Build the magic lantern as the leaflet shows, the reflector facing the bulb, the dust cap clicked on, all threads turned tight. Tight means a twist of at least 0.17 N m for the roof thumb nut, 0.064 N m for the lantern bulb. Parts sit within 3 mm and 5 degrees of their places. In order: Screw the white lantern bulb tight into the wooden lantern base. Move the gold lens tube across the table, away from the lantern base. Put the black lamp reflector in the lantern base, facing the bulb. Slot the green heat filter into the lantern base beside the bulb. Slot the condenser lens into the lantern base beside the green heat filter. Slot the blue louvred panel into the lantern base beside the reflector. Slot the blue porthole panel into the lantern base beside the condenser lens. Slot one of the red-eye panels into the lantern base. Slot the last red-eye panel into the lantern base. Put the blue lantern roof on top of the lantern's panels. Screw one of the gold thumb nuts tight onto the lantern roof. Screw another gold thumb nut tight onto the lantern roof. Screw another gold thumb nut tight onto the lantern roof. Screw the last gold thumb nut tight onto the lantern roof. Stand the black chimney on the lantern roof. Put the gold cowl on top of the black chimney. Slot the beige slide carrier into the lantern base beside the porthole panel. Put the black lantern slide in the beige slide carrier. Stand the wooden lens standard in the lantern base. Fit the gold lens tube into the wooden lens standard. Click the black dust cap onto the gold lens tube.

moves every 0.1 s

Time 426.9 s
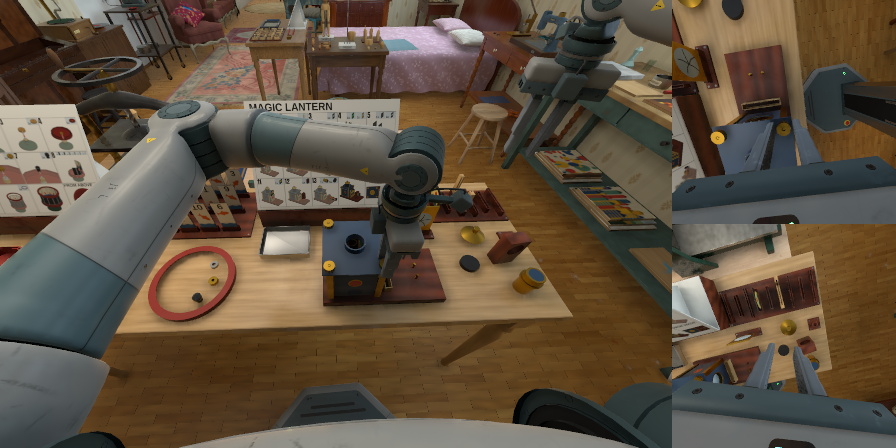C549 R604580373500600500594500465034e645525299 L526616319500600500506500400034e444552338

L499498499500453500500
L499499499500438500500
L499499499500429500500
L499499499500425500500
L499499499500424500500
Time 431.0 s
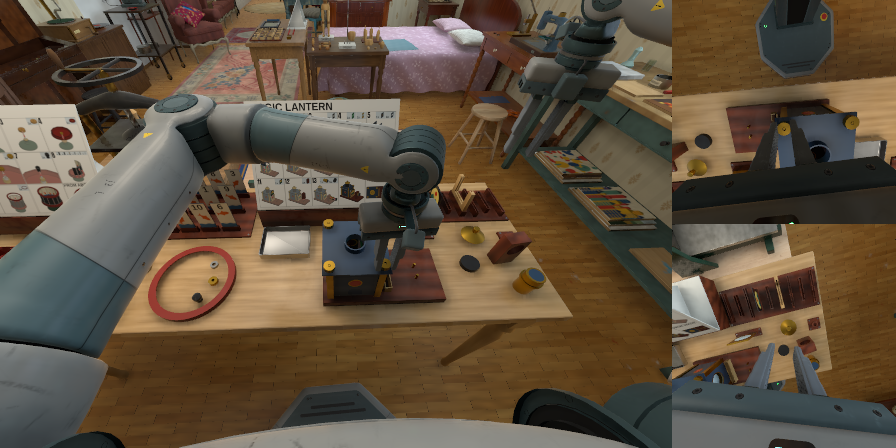C549 R604580373500600500594500465034e645525299 L526615319500600500400500501022e444550338

L499499499501577500500
L499499499501577500500
L499499499501576500500
L499499499501576500500
L499499499501576500500
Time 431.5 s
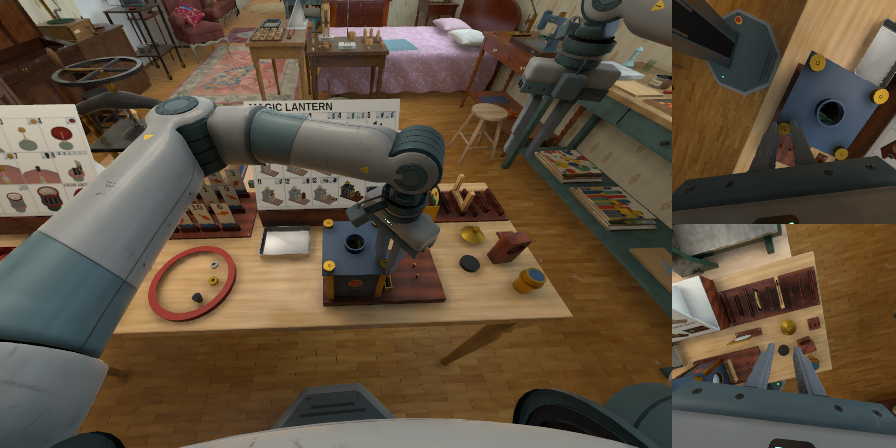C549 R604580373500600500594500465034e645525299 L526616319500600500441500581022e443551338

L499499498501577500500
L499499498501577501500
L499499498501577501500
L499499498501577501500
L499499498500577500500
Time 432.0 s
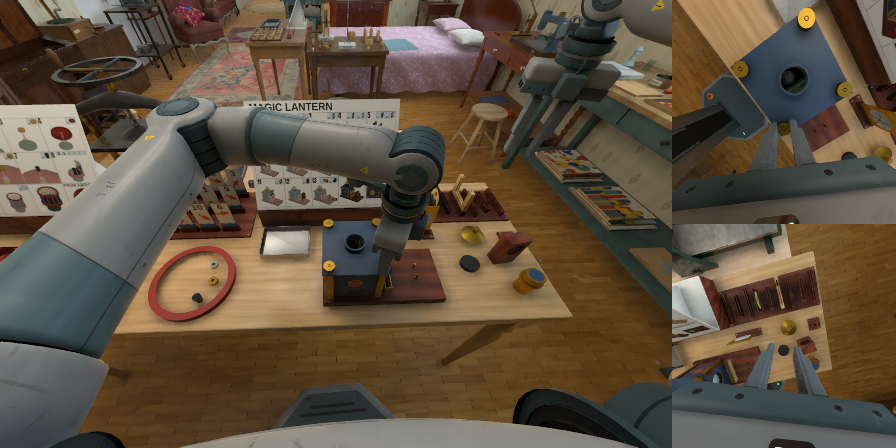C549 R604580373500600500594500465034e645525299 L526616319500600500540499592022e444551338

L499499498500576500500
L499499498500576500500
L499499498500576501500e502497500
L499499498500577501500
L499499498500577501500
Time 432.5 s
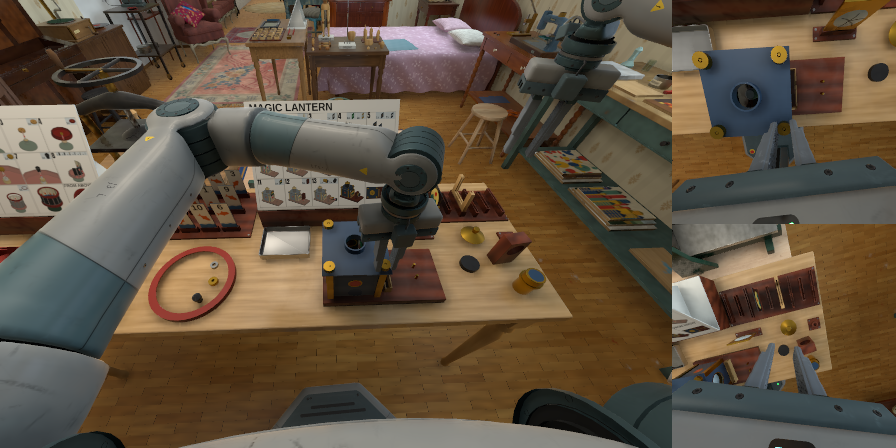C549 R604581373500600500594500465034e645525299 L526616319501600500600499501022e443551338

L499499498500577501500
L499499498501577501500
L499499498501576500500
L499499498501575500500
L499499498500567501500
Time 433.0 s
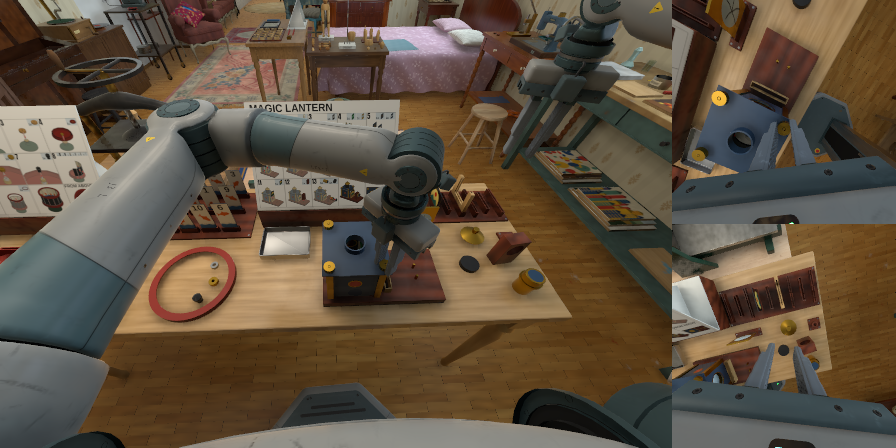C549 R604581373500600500594500465034e645525299 L526616319501600500560500420022e443552338

L499499498500556501500
L499499498500537501500
L499499498500520500500
hold
L499499498500503500500
